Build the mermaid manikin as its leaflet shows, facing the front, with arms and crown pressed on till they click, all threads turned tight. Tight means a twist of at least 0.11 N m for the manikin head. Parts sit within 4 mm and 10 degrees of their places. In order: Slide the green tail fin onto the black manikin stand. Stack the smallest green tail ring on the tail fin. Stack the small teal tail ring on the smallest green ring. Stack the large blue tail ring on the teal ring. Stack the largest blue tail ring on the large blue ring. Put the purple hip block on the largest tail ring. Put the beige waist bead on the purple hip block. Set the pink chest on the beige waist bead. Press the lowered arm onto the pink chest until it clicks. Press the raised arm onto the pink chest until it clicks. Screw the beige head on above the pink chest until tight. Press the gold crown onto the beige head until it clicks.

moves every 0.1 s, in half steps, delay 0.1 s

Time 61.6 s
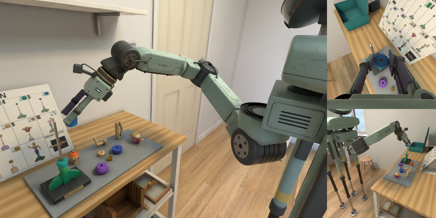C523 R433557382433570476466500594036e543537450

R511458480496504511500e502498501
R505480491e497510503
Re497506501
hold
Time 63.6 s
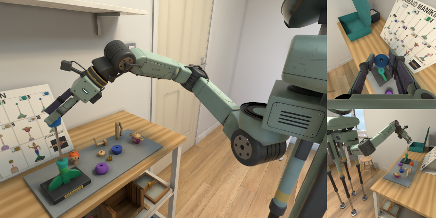C523 R426555373427564476469500595036e532542447

hold
R500518500
R500538500
R500560500
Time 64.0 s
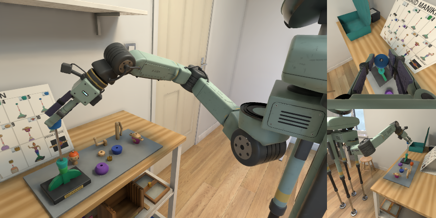C523 R426557373427564476469500595036e532543447

R498574499
R498580499
R500582500
R500572500
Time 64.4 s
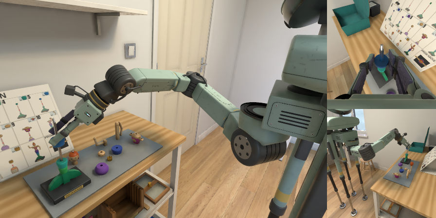C523 R426576372427564476469500595036e533551450

R500558500
R500540500
R500528500500500500517
R500514500
